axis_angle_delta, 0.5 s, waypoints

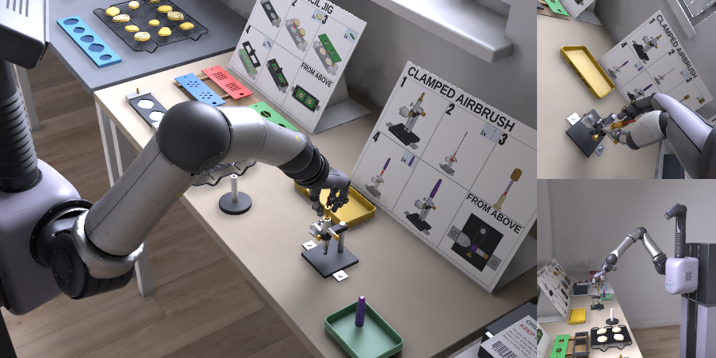R 513 -218 139, -1 0 -100, 100 -9 -1, 15, tips 12 26 104, 20 53 105, 5 53 105, -8 35 53. Base. Camera -240 -892 972, 53 59 -61, 74 -68 -1

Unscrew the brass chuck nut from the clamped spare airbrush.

position: 0.3 -0.1 0.1; rotation: 0.00 -0.01 -1.00 64.1; gripper: 1.5; thumb: 0.0 0.0 0.0; index: 0.0 -0.1 0.0; middle: 0.0 0.0 0.0; ring: 0.0 -0.1 0.2
base: 0.0 0.0 0.0
